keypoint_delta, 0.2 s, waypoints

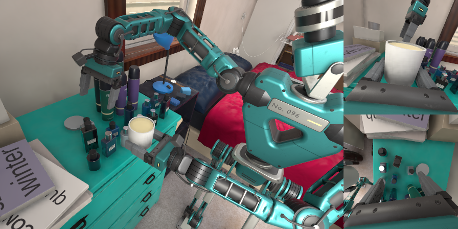R -179 368 512, -18 97 -17, -93 -11 36, 92. L -33 430 421, -86 0 50, 50 0 86, 76. Camera 1385, 10 61 79, 99 -17 0

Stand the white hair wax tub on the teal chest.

R535480485483497479499500512 L500500500492500486508500514
